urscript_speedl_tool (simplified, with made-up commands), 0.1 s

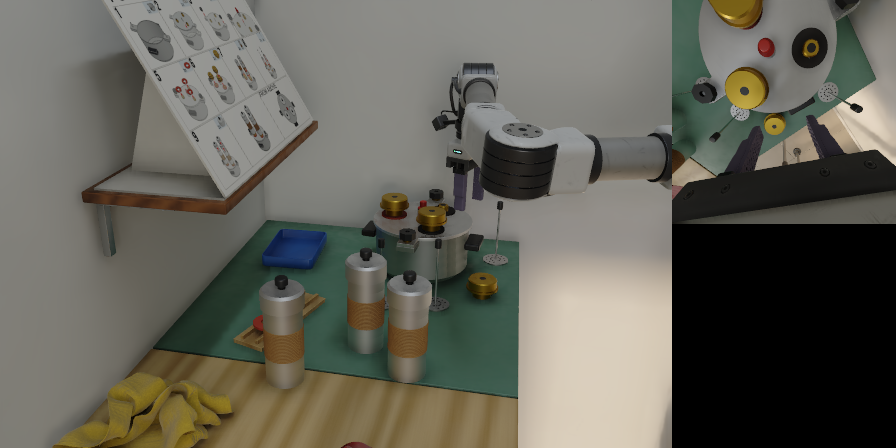R 250 461 1237, 0 100 0, 62 0 78, 61. Base. Camera 633, 0 38 92, 100 1 0

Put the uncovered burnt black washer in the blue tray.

speedl(in_tool([0.189, 0.183, -0.002, 0.03, 0.03, -1.23]), a=5)
rq_move(118)
set_base([0.000, 0.000, 0.00])
